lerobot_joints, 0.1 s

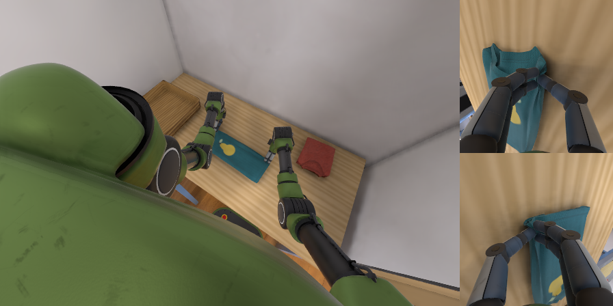R joints -30 26 65 -8 -78 -149, 521 56 28, -42 1 -91, -91 0 42, 0, tips 0 -10 145, 12 3 146, -12 3 147. L joints 24 23 70 6 -79 155, 534 436 29, -42 0 -91, 91 0 -42, 0, tips 0 11 145, 12 -4 147, -12 -4 146. Torso joints 671. Base. Camera 88 37 857, 38 25 -89, 55 -84 0
{"right_j1.pos": -30.4, "right_j2.pos": 26.1, "right_j3.pos": 65.0, "right_j4.pos": -7.6, "right_j5.pos": -77.7, "right_j6.pos": -148.6, "right_grip.pos": 0, "right_thumb_x.pos": 0.0, "right_thumb_y.pos": -9.8, "right_thumb_z.pos": 144.6, "right_index_x.pos": 11.5, "right_index_y.pos": 3.1, "right_index_z.pos": 146.2, "right_middle_x.pos": -11.5, "right_middle_y.pos": 3.2, "right_middle_z.pos": 146.6, "left_j1.pos": 23.9, "left_j2.pos": 23.3, "left_j3.pos": 69.5, "left_j4.pos": 6.1, "left_j5.pos": -78.9, "left_j6.pos": 155.3, "left_grip.pos": 0, "left_thumb_x.pos": 0.0, "left_thumb_y.pos": 10.7, "left_thumb_z.pos": 144.6, "left_index_x.pos": 11.5, "left_index_y.pos": -4.4, "left_index_z.pos": 146.6, "left_middle_x.pos": -11.5, "left_middle_y.pos": -4.1, "left_middle_z.pos": 146.1, "t1.pos": 671.2, "forward.pos": 0.0, "left.pos": 0.0, "turn_left.pos": 0.0}

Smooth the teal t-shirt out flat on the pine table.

{"right_j1.pos": -30.4, "right_j2.pos": 26.1, "right_j3.pos": 65.0, "right_j4.pos": -7.6, "right_j5.pos": -77.7, "right_j6.pos": -148.7, "right_grip.pos": 0, "right_thumb_x.pos": 0.0, "right_thumb_y.pos": 12.5, "right_thumb_z.pos": 132.7, "right_index_x.pos": 11.5, "right_index_y.pos": -14.1, "right_index_z.pos": 136.9, "right_middle_x.pos": -11.5, "right_middle_y.pos": -15.0, "right_middle_z.pos": 137.0, "left_j1.pos": 23.8, "left_j2.pos": 23.6, "left_j3.pos": 69.1, "left_j4.pos": 6.0, "left_j5.pos": -78.8, "left_j6.pos": 155.4, "left_grip.pos": 0, "left_thumb_x.pos": 0.0, "left_thumb_y.pos": -11.6, "left_thumb_z.pos": 132.9, "left_index_x.pos": 11.5, "left_index_y.pos": 14.5, "left_index_z.pos": 136.7, "left_middle_x.pos": -11.5, "left_middle_y.pos": 12.6, "left_middle_z.pos": 137.4, "t1.pos": 671.2, "forward.pos": 0.1, "left.pos": 0.0, "turn_left.pos": 0.0}
